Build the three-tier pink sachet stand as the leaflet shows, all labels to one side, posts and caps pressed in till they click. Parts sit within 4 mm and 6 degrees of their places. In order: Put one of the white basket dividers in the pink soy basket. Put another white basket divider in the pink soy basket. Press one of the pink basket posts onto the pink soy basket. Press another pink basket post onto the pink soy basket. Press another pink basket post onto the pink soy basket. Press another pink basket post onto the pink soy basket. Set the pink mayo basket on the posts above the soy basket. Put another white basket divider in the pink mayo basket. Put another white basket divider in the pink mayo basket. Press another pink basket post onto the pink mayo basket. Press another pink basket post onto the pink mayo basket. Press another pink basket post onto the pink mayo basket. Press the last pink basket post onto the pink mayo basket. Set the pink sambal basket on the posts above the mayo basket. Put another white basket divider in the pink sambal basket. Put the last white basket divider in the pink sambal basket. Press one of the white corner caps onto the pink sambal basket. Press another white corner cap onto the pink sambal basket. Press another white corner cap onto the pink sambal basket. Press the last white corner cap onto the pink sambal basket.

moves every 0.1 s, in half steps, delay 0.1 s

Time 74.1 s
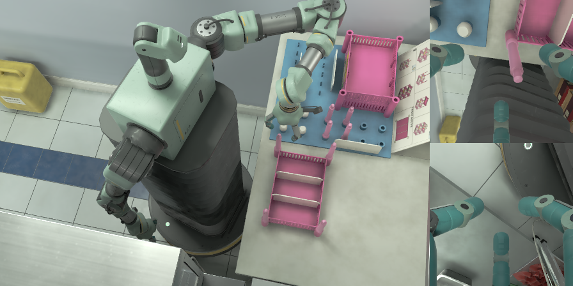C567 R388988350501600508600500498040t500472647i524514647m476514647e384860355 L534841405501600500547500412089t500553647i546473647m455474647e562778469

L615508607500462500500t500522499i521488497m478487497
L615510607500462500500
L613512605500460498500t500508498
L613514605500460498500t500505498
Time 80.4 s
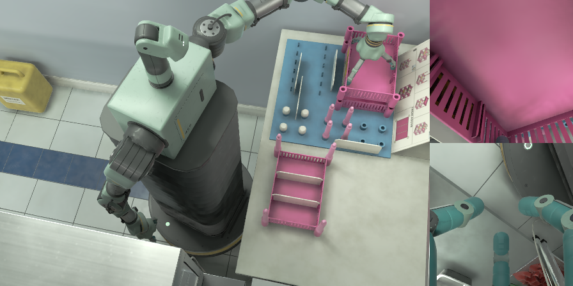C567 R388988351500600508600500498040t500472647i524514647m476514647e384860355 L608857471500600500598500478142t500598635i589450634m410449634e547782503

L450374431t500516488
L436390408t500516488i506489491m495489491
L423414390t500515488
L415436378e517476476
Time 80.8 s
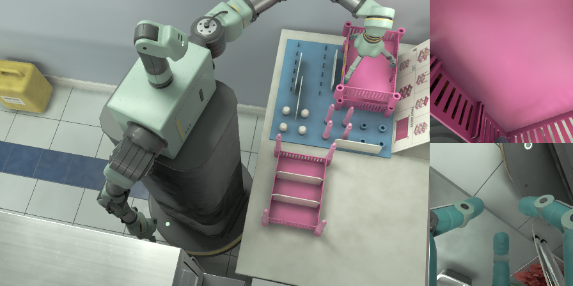C567 R388988351500600508600500498040t500472647i524514647m476514647e384860355 L598838457501600500598499479142t500597635i590449633m411448633e546775504

L411456370i505489491e525480463
L408470366t500516489
L406480366m494491491
L406484366i504489492
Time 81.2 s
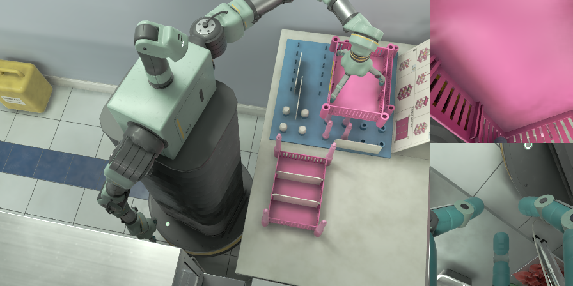C567 R388988350500600508600500498040t500472647i524514647m476514647e384860355 L583833434501600501598499479142t500597635i590449633m411448633e551773496

L406490366m493491491
L404494366
L406498366
L406498368
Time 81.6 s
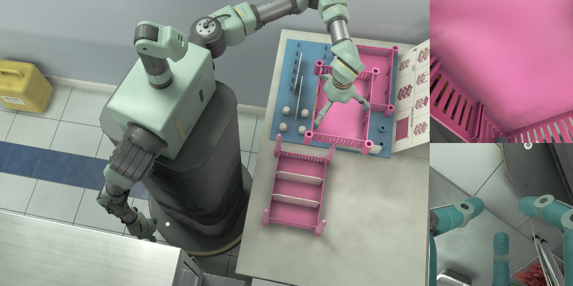C567 R388988350500600508600500498040t500472647i524514647m476514647e384860355 L567832411501600501598500479142t500597635i589448633m411448633e559774480

L406500368
L406502368
L406504366
L406506368
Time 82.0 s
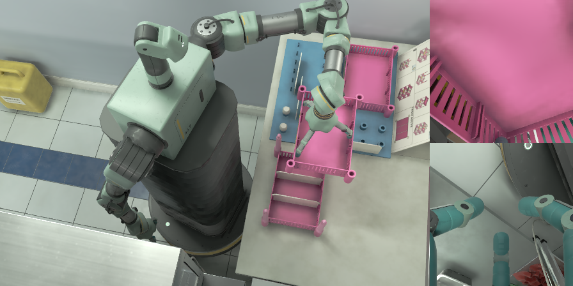C567 R388988350500600508600500498040t500472647i524514647m476514647e384860355 L553833390501600501598500479142t500597635i589448633m410448633e564775462

L411506372
L421504388t500516490
L436504412
L456504443
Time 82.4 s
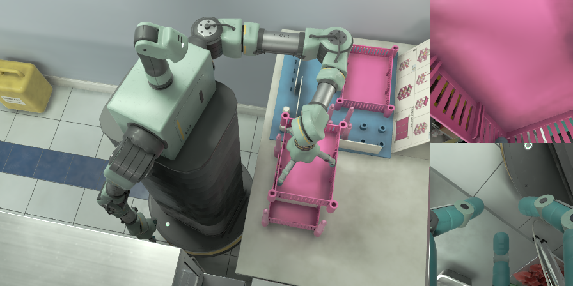C567 R388988350500600508600500498040t500472647i524514647m476514647e384860355 L537835367500600501598500478142t500597636i589448633m410448633e563778431

L477500473
Lt500516488
hold
L498496502498500500500t500516487
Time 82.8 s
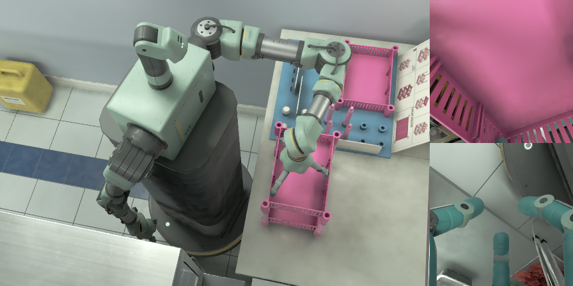C567 R388988350501600508600500498040t500472647i524514647m476514647e384860355 L535835363500600501598500478142t500597636i589448633m410448633e562779427

L498496502t500517487
hold
L500500502498502498500
L502508502498502496500i506490491
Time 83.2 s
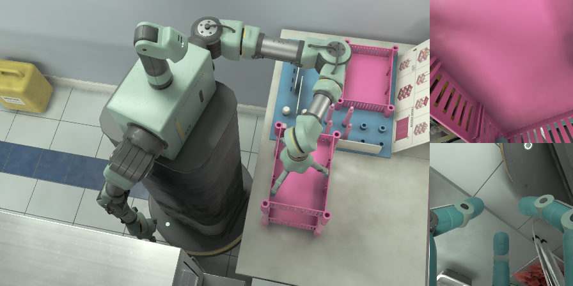C567 R388988350501600508600500498040t500472647i524514647m476514647e384860355 L535836363500600500598500478142t500597636i589448633m410448633e562779427

L504514502498502496500
L504516502498500496500
L502516502t500517487
L500516502
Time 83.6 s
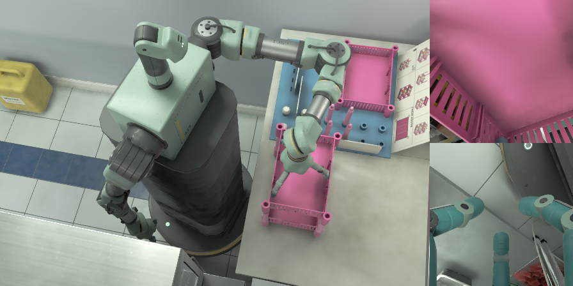C567 R388988350501600508600500498040t500472647i524514647m476514647e384860355 L536838363502600499597498478142t500597636i589448633m410448633e562781428

L498518502
L498518502
L498518502
L498516502
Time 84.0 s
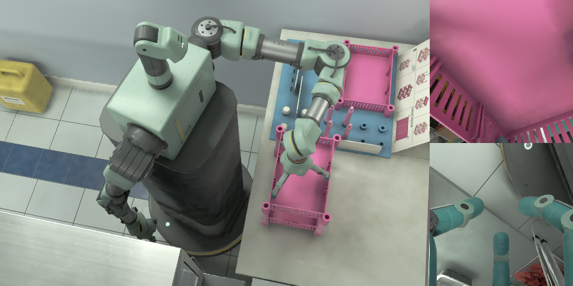C567 R388988350501600508600500498040t500472647i524514647m476514647e384860355 L536842363502600499597498478142t500597635i589448633m410448633e562783428

L498512502
Li507490491
hold
hold
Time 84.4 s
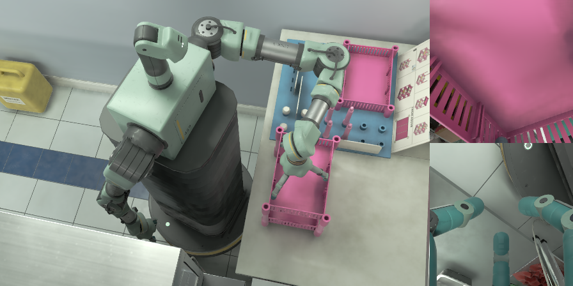C567 R388988350501600508600500498040t500472647i524514647m476514647e384860355 L536845363502600499597498478142t500597635i590448633m411448633e562785428

Lt500513493i503493495m497493495
L500494502t500498504i492503506m508503506
Lt500493507i490505508m510506508
Lt500488508i490506508m510506508
L498496502t500487508i492506506m509506507
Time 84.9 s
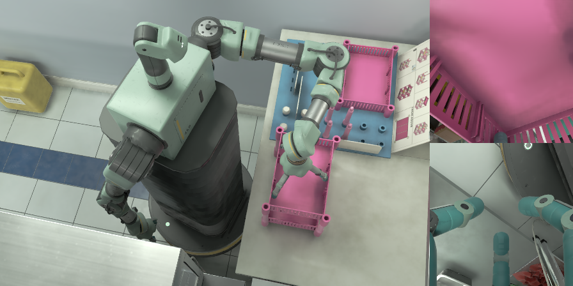C567 R388988350501600508600500498040t500472647i524514647m476514647e384860355 L536844363503600499597497478142t500590642i581452639m419453639e562785428

L498494502t500490504i488508507m511507507
L498480502t500493502i489507506m511507506
L498460502t500495501i491505504m510506504
L498436502t500497500i491505501m509505501
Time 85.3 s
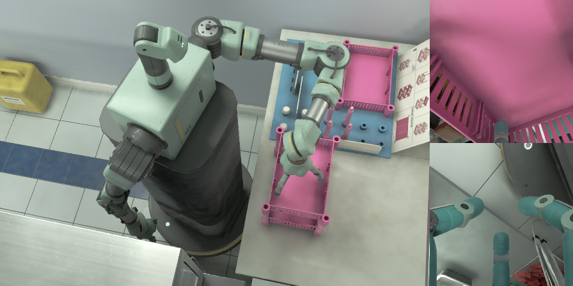C567 R388988350501600508600500498040t500472647i524514647m476514647e384860355 L536841363502600499597497478142t500579647i570460646m431460647e562783428

L500422504t500497500i489506500m510506500
L510420514t500495500i490506500m509505500
L525428525t500490500i490506500m510505500
L547444547t500491500i489506500m510506500
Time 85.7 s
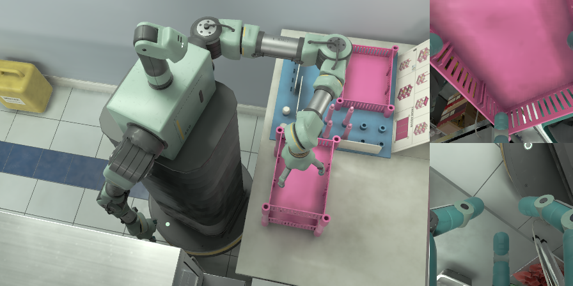C567 R388988350501600508600500498040t500472647i524514647m476514647e384860355 L537830364503600498597497478122t500574647i558467647m442466647e563776428

L566456566t500492500i489506500m509506500
L576468586t500493500i490506500m509506500
L577478598t500492500i489506500m510506500
L571488606t500491500i490506500m510505500
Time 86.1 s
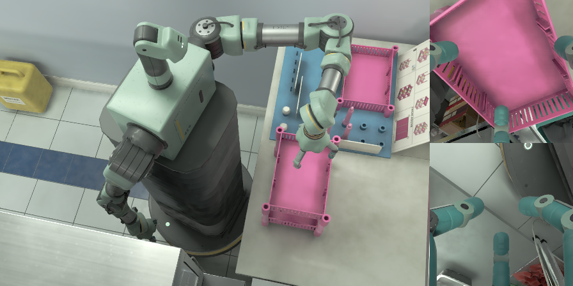C567 R388988350501600508600500498040t500472647i524514647m476514647e384860355 L550823377502600498597497478092t500561647i543475647m455474647e564769446

L563494612502500502500t500491500i490506500m510505500
L549498617t500491500i490506500m510506500
L535504621t500491500i490506500m511506500
L519510624502498500500t500490500i490506500m511506500
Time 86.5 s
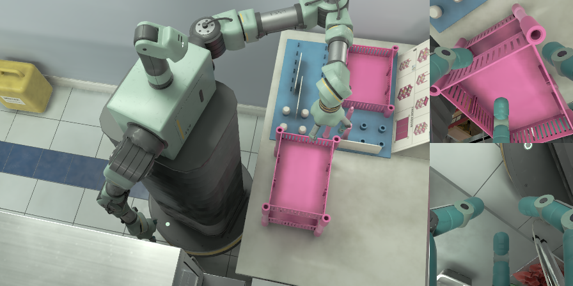C567 R388988350501600508600500498040t500472647i524514647m476514647e384860355 L559822395501600499597498478069t500550647i533481647m466480647e563768463

L505518626t500488500i490506500m511506500
L489526624t500488500i495502500m505503500
L475534619t500487500i496502500m505503500
L465544611500498502500t500487500
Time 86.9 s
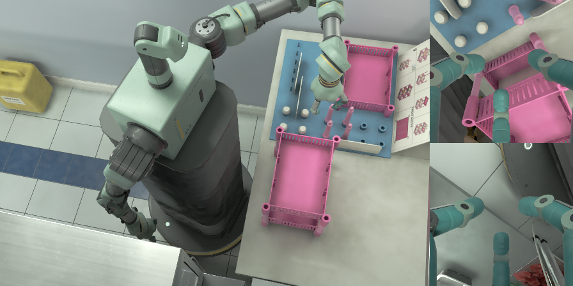C567 R388988351500600508600500498040t500472647i524514647m476514647e384860355 L560827419501600499598498479042t500534647i523486647m476486647e555771490

L459556603t500488496i483510493m517510493
L454570593t500497500i499501500m501501500
L454582581t500500501m497498501
L458594565502500500500
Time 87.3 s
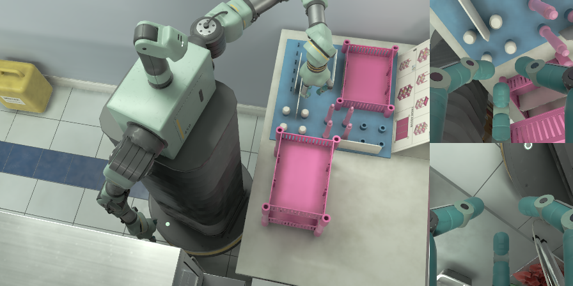C567 R388988351500600508600500498040t500472647i524514647m476514647e384860355 L553839436501600499598499479028t500525647i518490646m482490646e544777506

L463602551i504498501
L471604537
L479598527
L484582516500500500500
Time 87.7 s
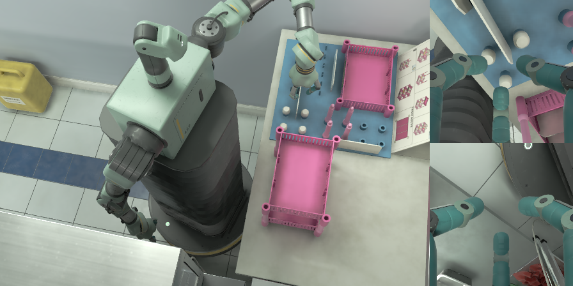C567 R388988351500600508600500498040t500472647i524514647m476514647e384860355 L548855444500600500598500479033t500525647i521488647m479488647e539782511

L490562510
L494536504
hold
hold
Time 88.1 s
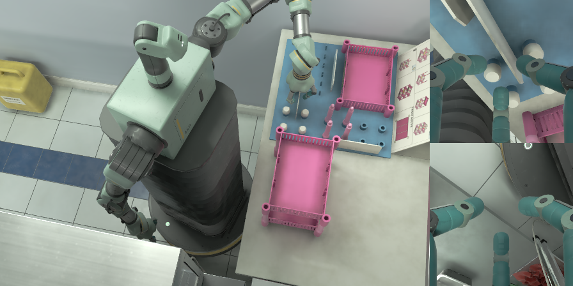C567 R388988351500600508600500498040t500472647i524514647m476514647e384860355 L547866446500600500598500479034t500525647i522488647m479487647e538786512

hold
hold
L498510498t500494500i495502500m504503500
L500526496
L500540498t500494500i495503500m505503500
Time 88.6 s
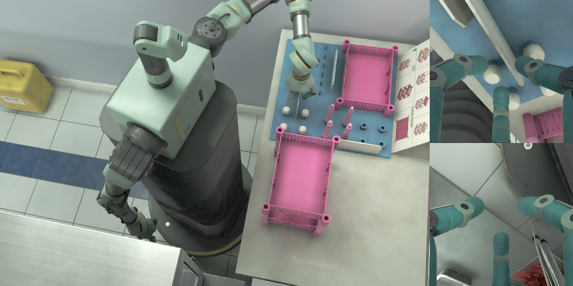C567 R388988351500600508600500498040t500472647i524514647m476514647e384860355 L547867446500600500598500479029t500522647i520488647m481489647e538786512

L498542498t500494500i495503500m505503500
L498534500t500494500i495503500m505503500
L496524500t500494500i495503500m505503500
Lt500494500i495503500m505503500
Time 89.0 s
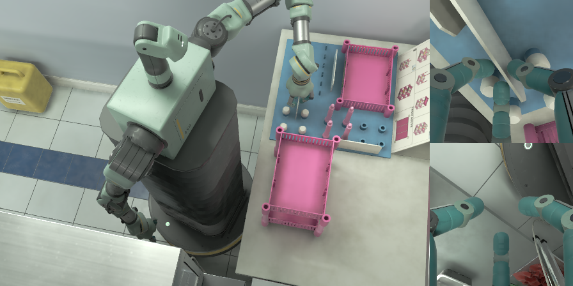C567 R388988350500600508600500498040t500472647i524514647m476514647e384860355 L547875445500600500598500479013t500514647i513492647m487493647e540790510

Lt500494500i495503500m505503500
L498498498t500494499i495503499m505503499
Lt500499499i499501499m506503499
Lm506504499
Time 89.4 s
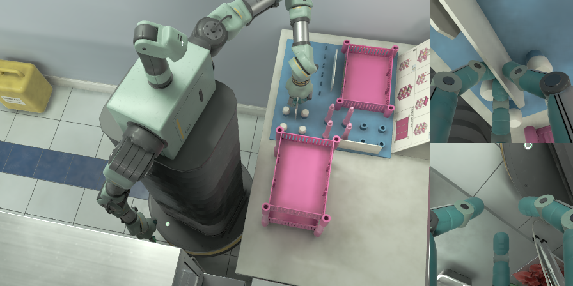C567 R388988351500600508600500498040t500472647i524514647m476514647e384860355 L547875445500600500598500479005t500510648i509494647m491494648e540790510

Lt500496498i497502498m502503498
Lt500491496i492505496m506505495
L498494500t500488495i488507494m510507493
L496476500t500488494i488508493m512509492e500486502
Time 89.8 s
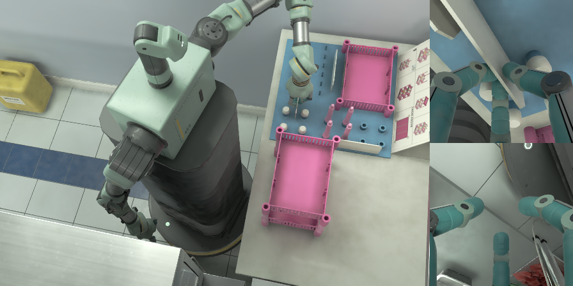C567 R388988350500600508600500498040t500472647i524514647m476514647e384860355 L547875445500600500598500479002t500509647i507494646m493495647e540790510

L498450500i490508494e498474506
L498416496500502500500
L502388492500504500500
L509372476502510500500
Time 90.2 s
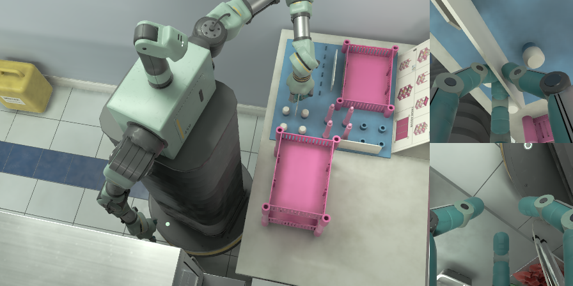C567 R388988351500600508600500498040t500472647i524514647m476514647e384860355 L547866445500600500598500479001t500509647i506495646m494495646e539787511

L521366457502518500500
L530372435502528500500
L536378421502536500500i489508493m511508492
L536386407502542500500
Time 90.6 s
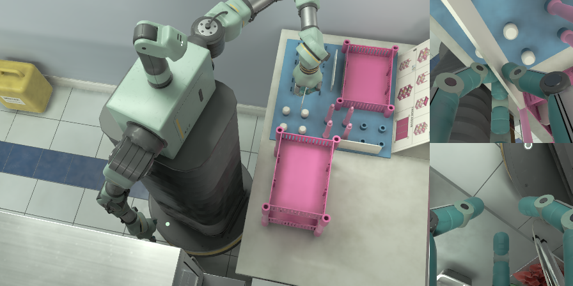C567 R388988351500600508600500498040t500472647i524514647m476514647e384860355 L551844437501600500595499467001t500509647i506495646m494495646e543780508

L533392399502544500500e563440400
L527400391504548500500
L523408385504552498500
L513420376502558498500
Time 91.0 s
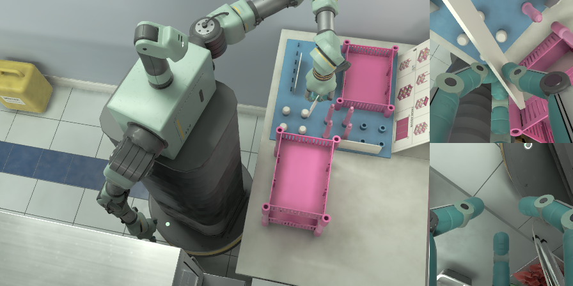C567 R388988350500600508600500498040t500472647i524514647m476514647e384860355 L558824417501600502580500439001t500509647i506495646m494495646e556767486

L505430368502562498500
L488448364500566496500
L474464363500570496500
L458480363500570496500
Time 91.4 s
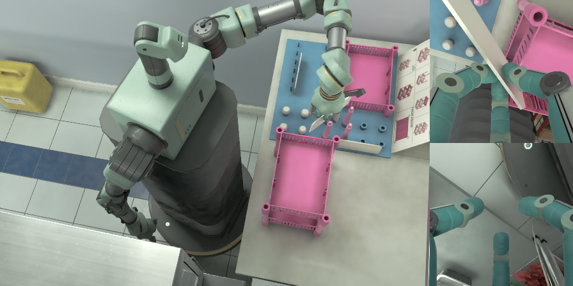C567 R388988350500600508600500498040t500472647i524514647m476514647e384860355 L558814394503600502550500413001t500509647i506495646m494495646e562759462

L444490365500570496500
L429502372500568496500
L417510380500566496500
L409516390500560498500
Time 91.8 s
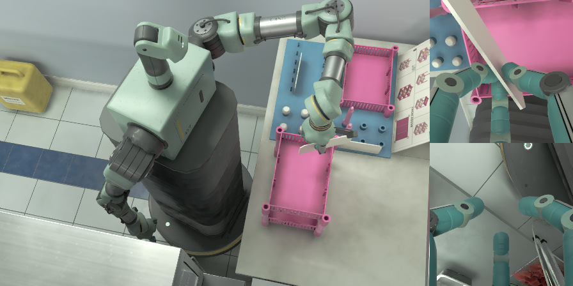C567 R388988350500600508600500498040t500472647i524514647m476514647e384860355 L547814371506600501510500401001t500509647i506495646m494495646e562755438

L409520404498554498500
L422518426498544498500
L439516448498532498500
L463508471498518500500
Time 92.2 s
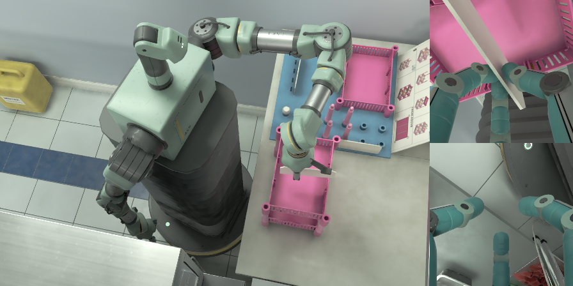C567 R388988350501600508600500498040t500472647i524514647m476514647e384860355 L534817357507600499484500401001t500509647i506495646m494495646e559756423

hold
hold
hold
L500498504500500500500
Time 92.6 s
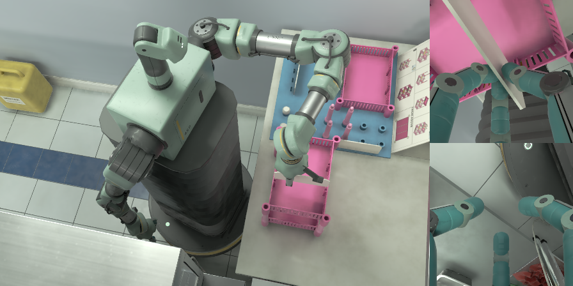C567 R388988350501600508600500498040t500472647i524514647m476514647e384860355 L531818354507600498478500402001t500509647i506495646m494495646e557756418

hold
L498500504498500498500
L498506504496502496500
L498510504494502494500
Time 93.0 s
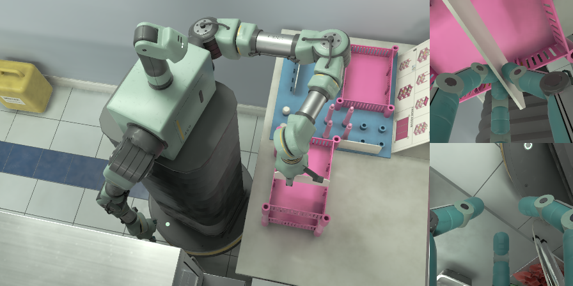C567 R388988350501600508600500498040t500472647i524514647m476514647e384860355 L531819354507600498478499402001t500509647i506495646m494495646e557756418

L498512504492502492500
L498510504
L498510504
L498510504
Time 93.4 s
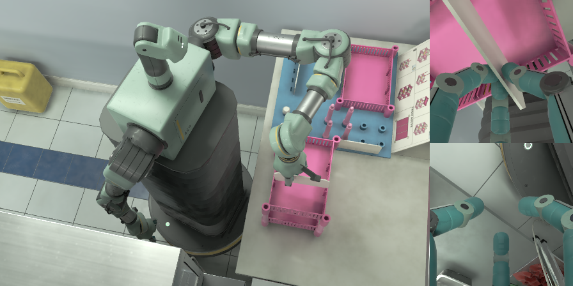C567 R388988350501600508600500498040t500472647i524514647m476514647e384860355 L531821354511599494477496403001t500509647i506495646m494495646e558758419

L498510502
L498508502
L494508504
L492506504
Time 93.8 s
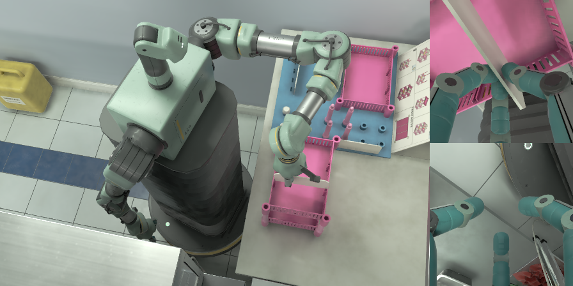C567 R388988350501600508600500498040t500472647i524514647m476514647e384860355 L531823354511599494477496403001t500509647i506495646m494495646e558760419

L492508504
L496508502500500502500
L500510502500500504500
L502512502500500504500
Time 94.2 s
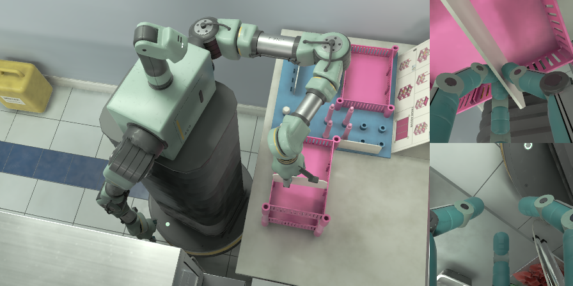C567 R388988350501600508600500498040t500472647i524514647m476514647e384860355 L530825354510599494477496403001t500509647i506495646m494495646e558761419

L502512502500500504500
L502512502500500506500
L502510502500500506500
L504510502502500506500
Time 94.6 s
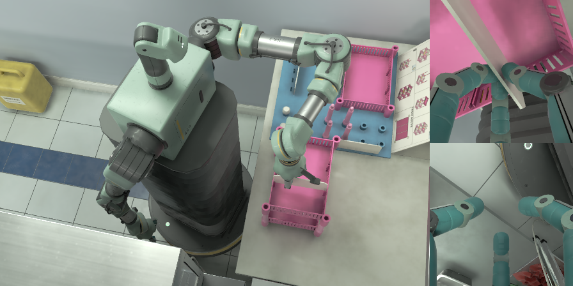C567 R388988350501600508600500498040t500472647i524514647m476514647e384860355 L531827354507600494477496403001t500509647i506495646m494495646e559763419

L504510502502500504500
L502512502500500504500
L500512502
L500512502
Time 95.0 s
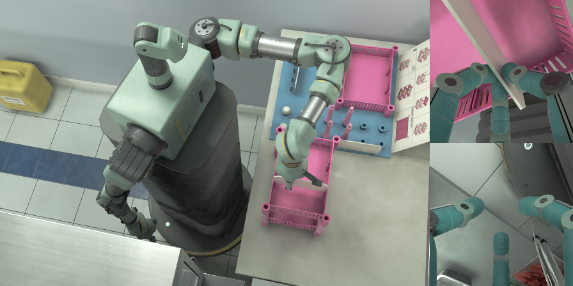C567 R388988350501600508600500498040t500472647i524514647m476514647e384860355 L531830354504600495477496403001t500509647i506495646m494495646e560766420

L500512502
L500510502
L498510502
L498512502
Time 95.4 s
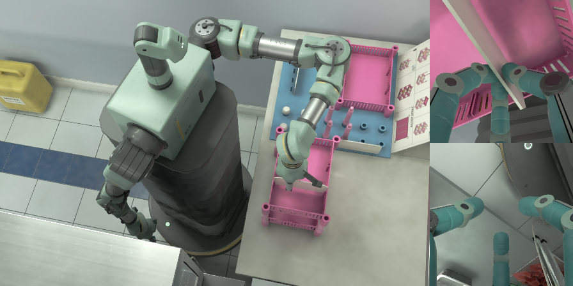C567 R388988350501600508600500498040t500472647i524514647m476514647e384860355 L532832354504600495477496403001t500509647i506495646m494495646e560767420

L498512502
L498512502
L498512502
L498512502
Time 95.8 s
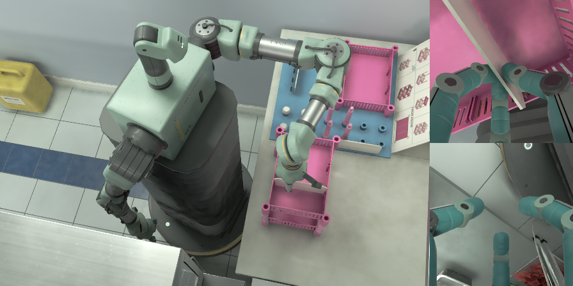C567 R388988350501600508600500498040t500472647i524514647m476514647e384860355 L531835354504600495477496403001t500509647i506495646m494495646e560769420

L500512502
L500508502
hold
hold
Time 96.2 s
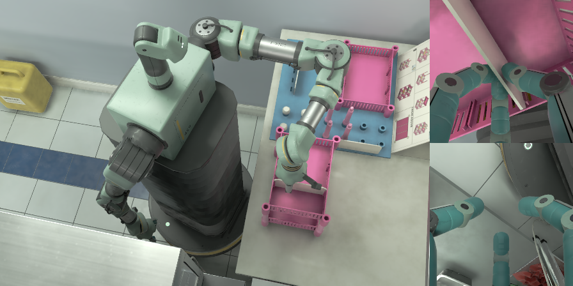C567 R388988350501600508600500498040t500472647i524514647m476514647e384860355 L532837354504600494477496403000t500509647i506495646m494495646e560770420

L498498504t500492496i493506495m508506495
Lt500498499i498502499m502502499
Lt500501500i501500500m499500500
L498494502t500502500i502499500m498499500
L498476502t500503500i503498500m497498500
L500458502t500504500i504498500m496498500
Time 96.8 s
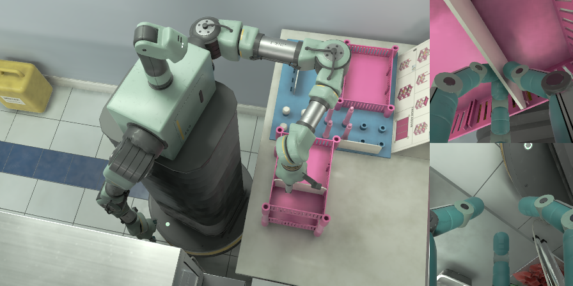C567 R388988350501600508600500498040t500472647i524514647m476514647e384860355 L532836354504600495477496403005t500512647i508494646m492494646e560770420

L510446504t500512499i512494500m489494500
L524448507t500512499i512495500m488494500
L556456513502500500500e507478530
L589466520m495498500
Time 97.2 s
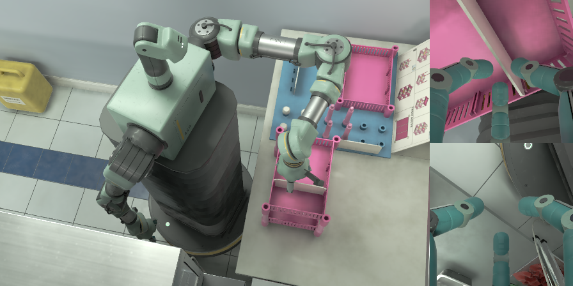C567 R388988350501600508600500498040t500472647i524514647m476514647e384860355 L534828354504600495477496403028t500523647i518489646m482488646e560764422

L617478531502500502500
L631490541502500502500
L635500552502500502500
L632506561502500502500
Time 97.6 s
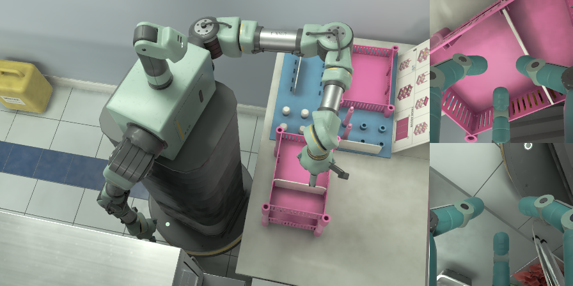C567 R388988350501600508600500498040t500472647i524514647m476514647e385860355 L551825358503600496477497403033t500525646i521488646m479487646e562763430

L628514569
L622522575502498500500
L614534583502498500500
L606544587504500500500
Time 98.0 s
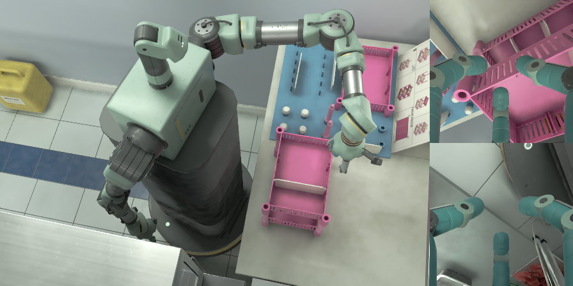C567 R388988350501600508600500498040t500472647i524514647m476514647e385860355 L577828371502600497478498403033t500525646i521488646m479487646e564764443

L596556591
L588568592502500500500
L576584588
L564598582502500502500
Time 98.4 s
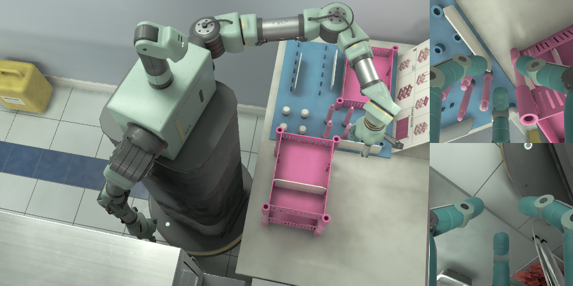C567 R388988350500600508600500498040t500472647i524514647m476514647e385860355 L594839387501600499478499402033t500525646i521488646m479487646e565771452

L550608569502500500500
L535608553
L521594533
L508574518
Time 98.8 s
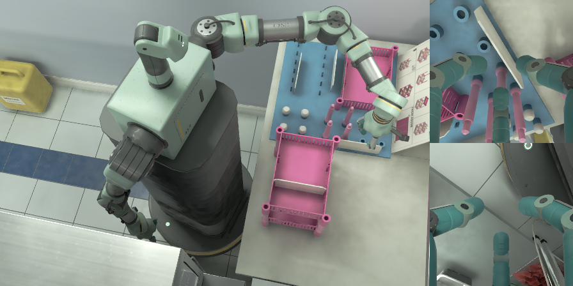C567 R388988350500600508600500498040t500472647i524514647m476514647e385860355 L603856398500600500478500402033t500525646i521488646m479487646e564779455

L502544508
hold
L498502500500500500500
hold
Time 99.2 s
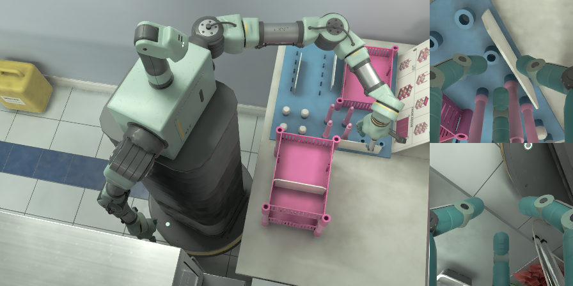C567 R388988350500600508600500498040t500472647i524514647m476514647e385860355 L604866400500600500478500402033t500525646i521488646m479487646e564785455

hold
L498512496t500496500i497501500m503502500
L498526496t500495500i497502500m503503500
L498540496i497502500m503503500
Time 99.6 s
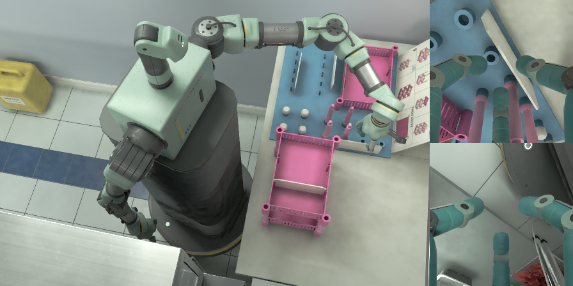C567 R388988350500600508600500498040t500472647i524514647m476514647e385860355 L604867400500600500478500402030t500523646i520488646m480488646e564787453

L498542498t500495500i497502500m504502500
L498536500t500495500i497502500m504502500
L498524500t500495500i497502500m504502500
Lt500495500i496502500m504502500
